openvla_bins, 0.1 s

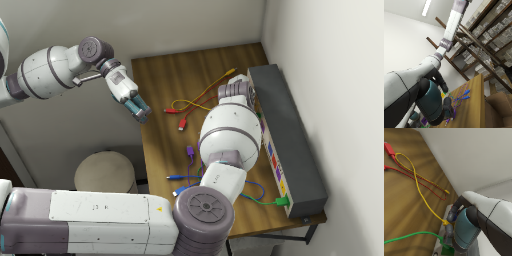R 183 -72 1477, 46 43 78, -14 -83 54, 0, tips 23 43 133, 28 71 136, 9 56 78. L -139 -19 1359, 52 77 37, -39 -17 91, 6, tips 24 -39 133, 26 -77 135, 9 -55 93. Base. Camera 1205, -1 -59 -81

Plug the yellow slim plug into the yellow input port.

129 128 128 128 128 128 1 128 128 128 128 128 128 128 128 128 128 128 128 128 128 128 13 128 128 128 128 128 128 128 128 128 128 128 128
